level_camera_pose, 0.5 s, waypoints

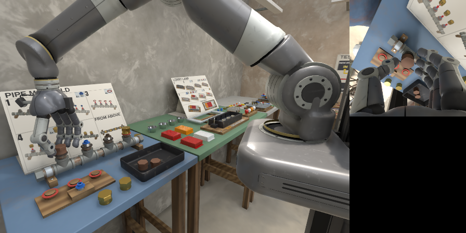R -365 238 521, 0 100 0, 10 0 99, 45, tips 0 -35 175, 30 33 178, 0 33 178, -30 33 178. Base. Camera 1199, 0 27 96, 100 1 0
R409559380500600500510500599045t500500500i500500500m500500500r500500500 B500500500

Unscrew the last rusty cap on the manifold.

R409559380500600500593500538030t500510501i500495500m500494500r500495500
